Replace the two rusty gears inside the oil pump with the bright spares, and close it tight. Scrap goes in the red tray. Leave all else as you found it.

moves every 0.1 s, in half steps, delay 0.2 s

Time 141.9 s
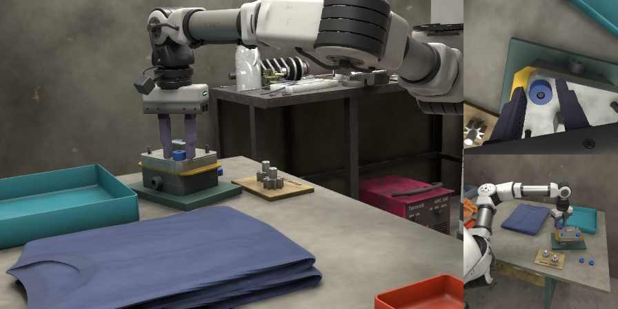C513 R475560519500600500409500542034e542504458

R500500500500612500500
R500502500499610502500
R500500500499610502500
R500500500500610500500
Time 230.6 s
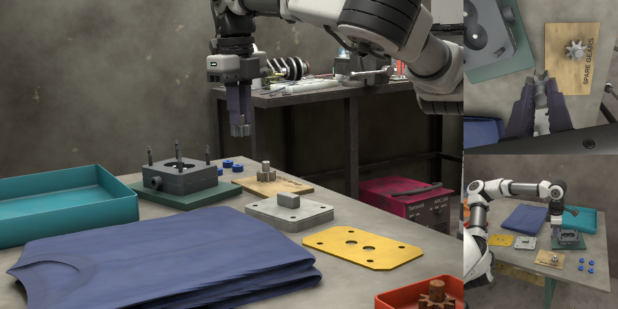C513 R500547531501600500576499565015e550499453

R396506515499506502500
R404522513501506503500
R419538512501504503500
R451550507
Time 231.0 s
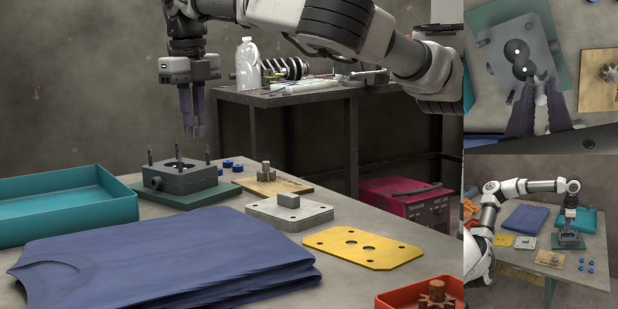C513 R478548534501600500579500561015e537500464

R482552503499502502500
R498536499
hold
hold
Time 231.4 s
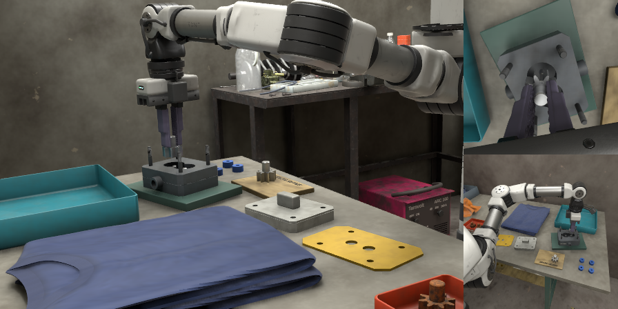C513 R470558535500600500580500560015e530506468

hold
R501506503
R501512503
R501512503
R501508503
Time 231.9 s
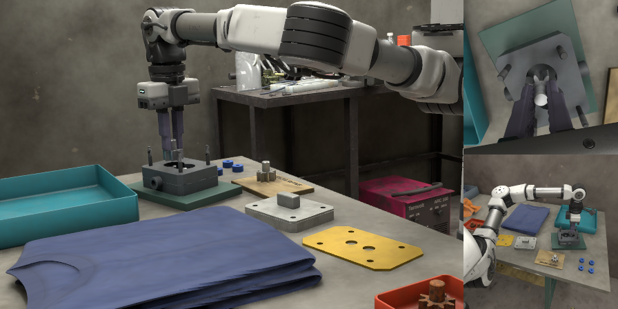C513 R470559535500600500580500560015e530507468

R500508500
R500508500
hold
hold
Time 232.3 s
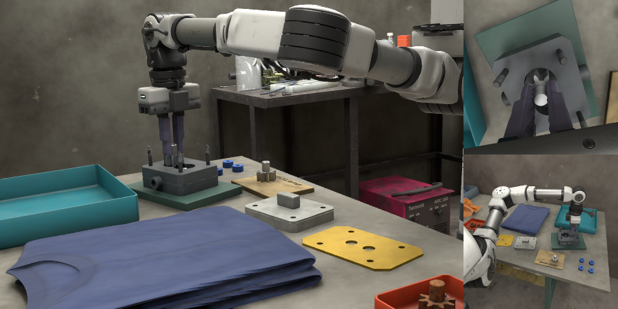C513 R470562536500600500580500560015e530508468

hold
R500508500
R500518500
R500522500
R500518500
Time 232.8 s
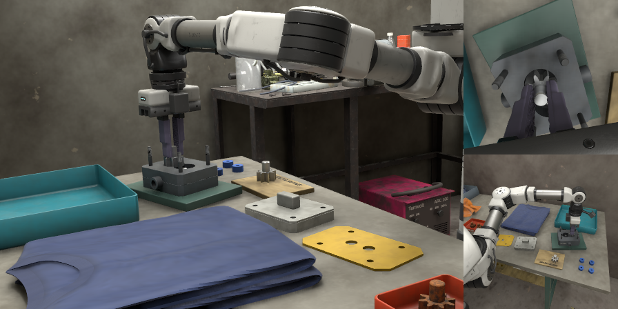C513 R470563536500600500580500560015e530508468

R500510500
hold
hold
R500502500500500500514
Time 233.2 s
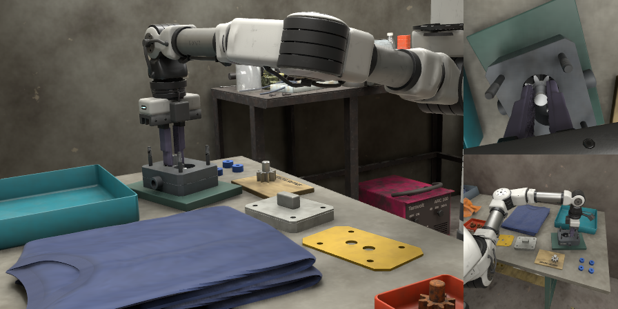C513 R470566536500600500580500560015e529510468

hold
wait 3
R508504505
R508480505
R508438505
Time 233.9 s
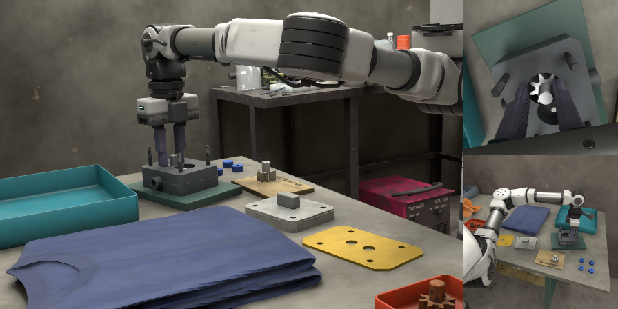C513 R469566535499600500580501560027e529510467

R527412505
R560430510501500498500
R589460513e533478474
R605482517e536486469
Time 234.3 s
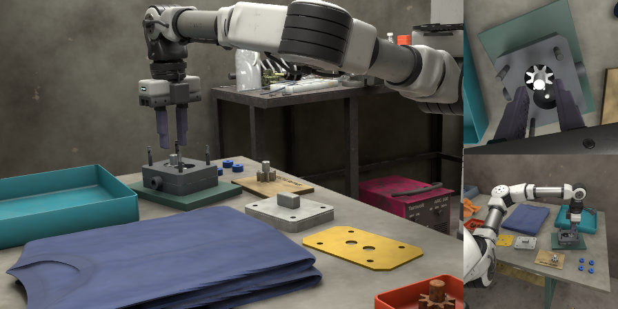C513 R472556536499600500580501560029e531505468

R611496518e536488469
R614502518
R608518516
R596542516
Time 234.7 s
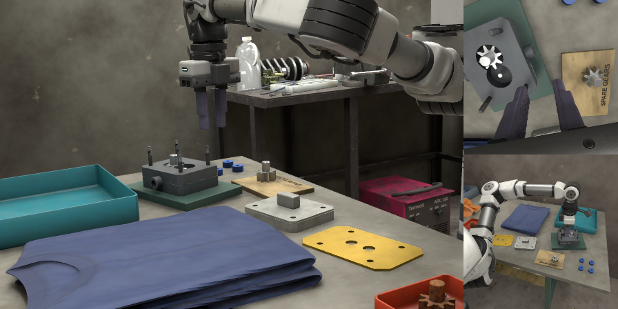C513 R493550539499600500580501560029e539500462

R572560513
R540564509
R515548502
R504522500
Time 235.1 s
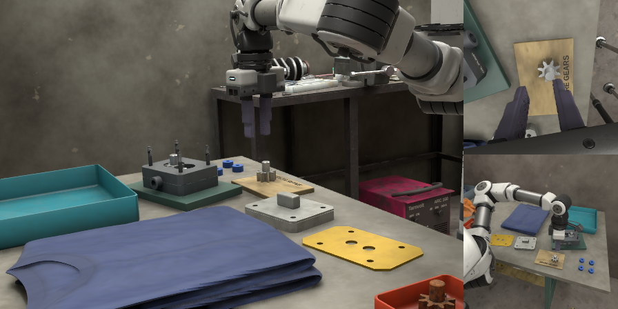C513 R513558542499600500580501560029e544501457

hold
hold
R501520498
R502540497
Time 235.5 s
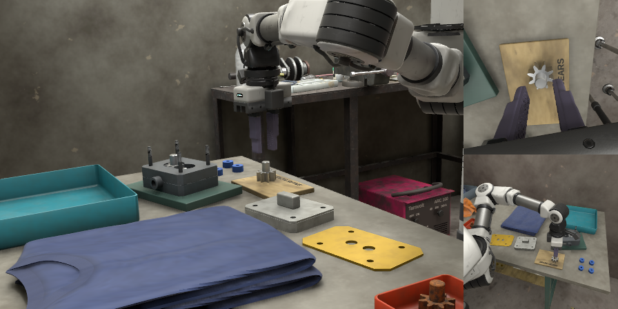C513 R515564543500600500580500560029e543503457

R501548498
R500546500
R500530500
hold
